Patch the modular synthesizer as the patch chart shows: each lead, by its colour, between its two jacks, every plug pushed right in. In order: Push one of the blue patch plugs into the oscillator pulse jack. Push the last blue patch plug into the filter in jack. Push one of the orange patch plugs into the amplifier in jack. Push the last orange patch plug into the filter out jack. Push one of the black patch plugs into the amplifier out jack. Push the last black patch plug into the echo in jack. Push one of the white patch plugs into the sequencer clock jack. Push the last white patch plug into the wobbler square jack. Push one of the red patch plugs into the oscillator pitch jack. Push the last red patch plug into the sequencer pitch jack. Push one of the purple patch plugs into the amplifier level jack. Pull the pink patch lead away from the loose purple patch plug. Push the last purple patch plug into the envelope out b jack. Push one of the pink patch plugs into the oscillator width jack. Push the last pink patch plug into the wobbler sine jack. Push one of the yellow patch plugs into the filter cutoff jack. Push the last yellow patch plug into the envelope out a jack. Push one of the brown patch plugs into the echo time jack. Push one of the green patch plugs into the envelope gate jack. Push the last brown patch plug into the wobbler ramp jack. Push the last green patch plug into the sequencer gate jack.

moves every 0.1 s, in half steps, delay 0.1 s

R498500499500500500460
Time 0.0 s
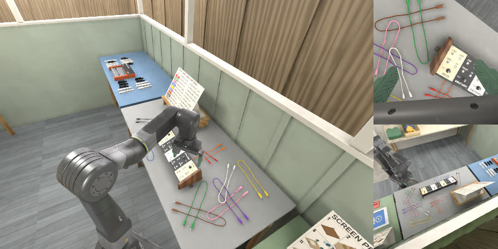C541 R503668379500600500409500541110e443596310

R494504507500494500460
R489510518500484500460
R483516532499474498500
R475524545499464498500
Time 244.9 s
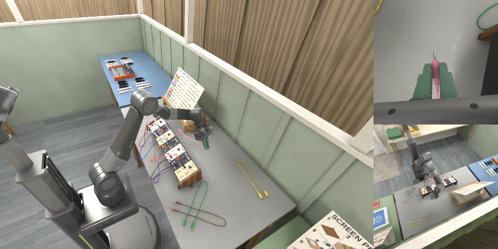C541 R535714446529590467430497429010e447617422

R463382504504488507500
R457386506507488506500
R447390510508488508500
R440392512508486508500
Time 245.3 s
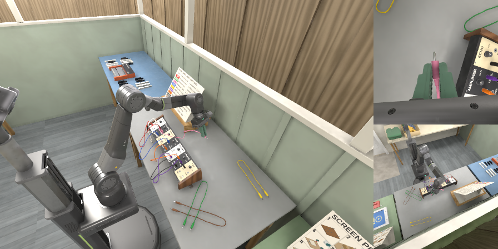C541 R527688447527593474437497422010e435608414

R434398515508484508500
R425402514509482511500
R417410516511482512500
R410416516511480513500
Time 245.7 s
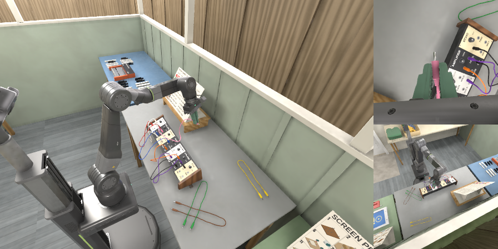C541 R512666451524596484448498415010e422601405

R401424518510478515500
R395434518512478518500
R387444516511476522500
R382454514508474523500
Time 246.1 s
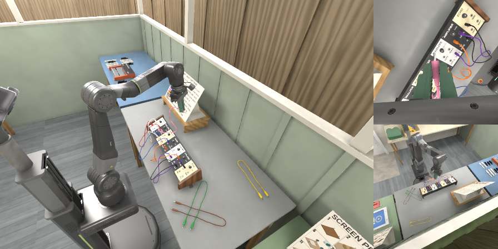C541 R493652455516599494461501408010e414598398

R375468517507472527500
R371480516506470531500
R371496514503470532500
R371510514500468535500
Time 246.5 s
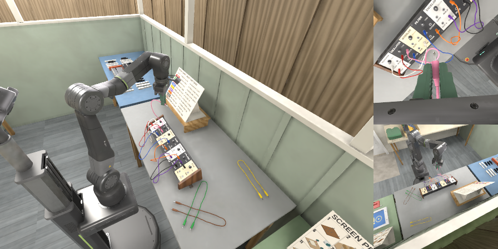C541 R462644459495600501484500401010e404596388

R374528512497466539500
R378546511493466540500
R391564511489468538500
R406580511487470538500
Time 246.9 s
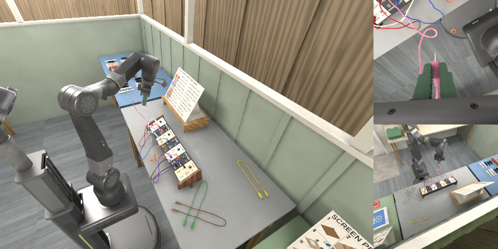C541 R435651461469595493510496401010e402596389

R426596512485474537500
R447606512484476533500
R475614516488480528500
R497616518492484523500
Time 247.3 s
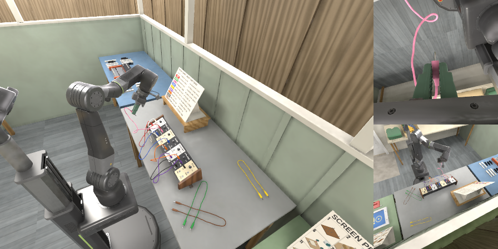C541 R422669464451584477530491405010e406597398

R523612521496486515500
R544606527499488510500
R564594532505490505500
R578584534510490503500
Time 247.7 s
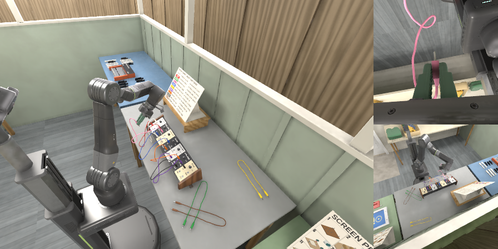C541 R426694469443575467541492409010e415604419

R582574534513492499500
R578568532511494497500
R563566526509496496500
R546564519
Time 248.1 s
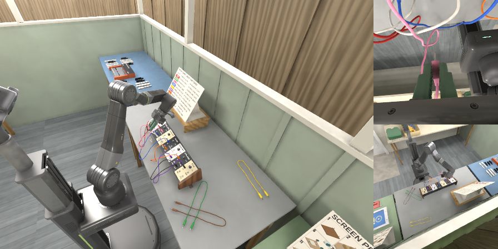C541 R443711477444577469547499412010e427614434

R530558513
R518550509
R511538505
R510526503
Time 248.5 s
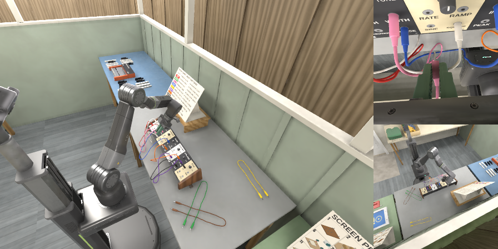C541 R450725481445578470548500412010e434622442

R506512500
R501502498501500498500
R499498498
hold
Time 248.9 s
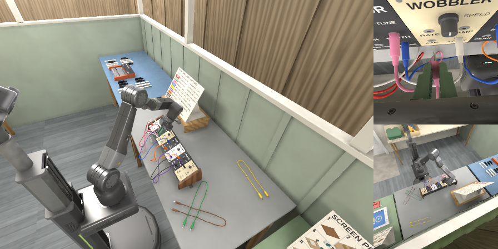C541 R452728481445578470548500412010e435625444

hold
R499500502499500502500
R499502504499500504500
R501506502499500504500
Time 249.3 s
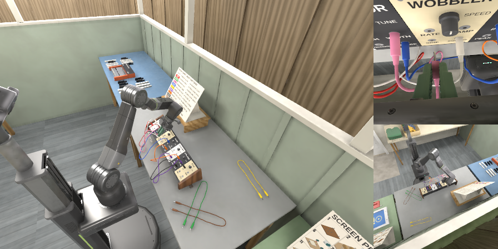C541 R452728482445578470548500412010e435625444

R502508501
R502508499
R502508499
R502510499
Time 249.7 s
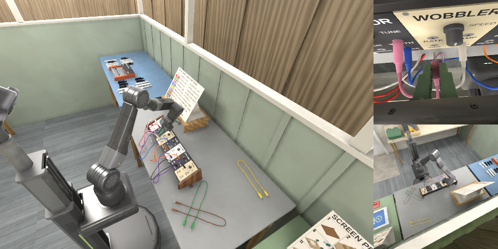C541 R452730482444577470548500412010e436627446

R502510501
R504508501
R504508499
R504510499
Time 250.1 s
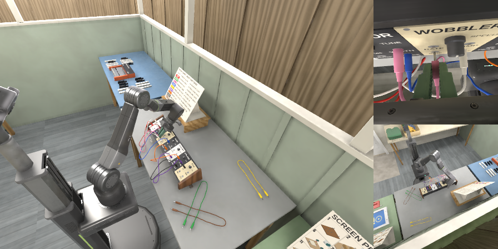C541 R453733483444577470548500412010e438629447

R504512501
R504512501
R504512501
R504514501
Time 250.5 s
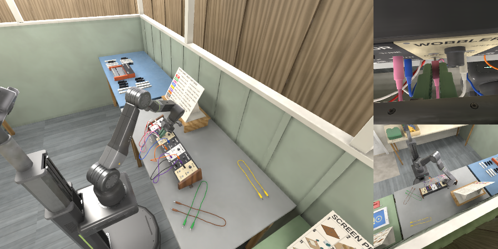C541 R454734483443576469548500412010e438630448

R504516501
R502512501
R502510501
hold
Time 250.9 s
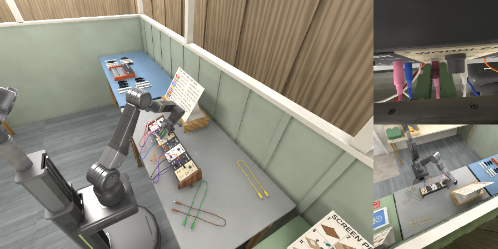C541 R454736483443576469548500412010e439631449

hold
R500504500
R499500498501500498510
R499498498501500498508
hold
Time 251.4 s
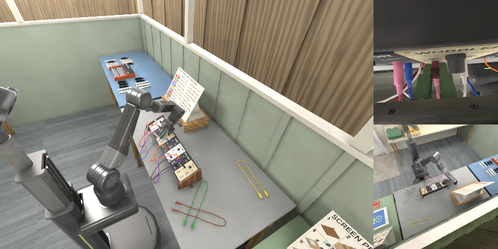C541 R454736483443576469548500412010e439631449

hold
R501496498
R508486502
R517472507
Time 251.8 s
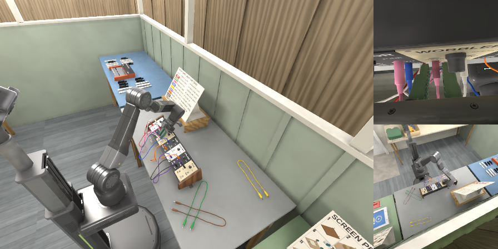C541 R454735484444577469548500412018e439631448

R524454511
R526436511
R522416504
R519402493499502498514
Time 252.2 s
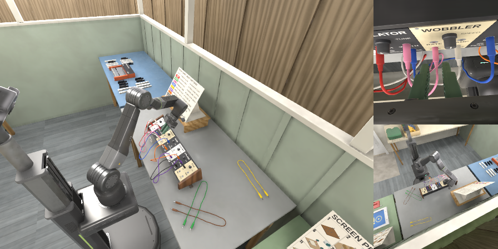C541 R460724486444577469548500412018e439629447

R532402474496508491500
R552412456494512484500
R572432445489516478500
R582450438487520473500
